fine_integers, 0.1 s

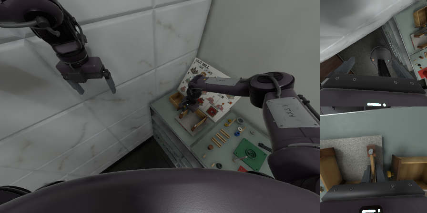R 554 -219 59, -1 1 -100, 82 58 0, 14. L 428 220 439, 0 0 -100, 0 -100 0, 110. Base. Camera 129 -3 744, 57 -2 -82, -4 -100 0
55404,-21857,5896,-14385,-27838,-52,1424,42766,21987,43943,-31415,-7,38,11000,0,0,0

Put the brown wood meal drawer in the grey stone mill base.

55362,-21818,6524,-14383,-27841,-53,1424,42762,21992,43950,-31417,-9,18,11000,-14,-6,0
